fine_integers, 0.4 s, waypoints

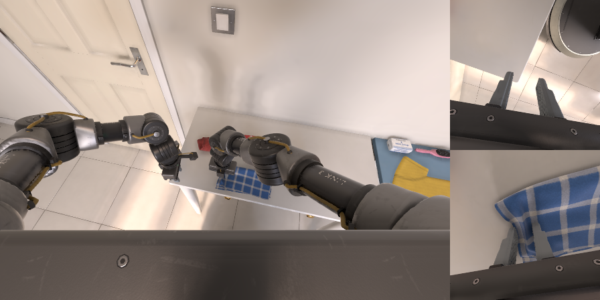R 475 9 774, 0 0 -100, -24 -97 0, 24. L 434 194 873, 0 0 -100, -100 6 0, 38. Base. Head 0 60. Camera 116 0 1623, 50 0 -87, 0 -100 0
47455,876,77362,31175,-3867,29,2430,43418,19426,87256,21560,-22821,-24,3750,0,0,0,-5,10463

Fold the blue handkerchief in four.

47335,697,77152,31200,-3862,26,1771,43467,19391,87221,21557,-22816,-37,3750,-2,0,3,2,10461
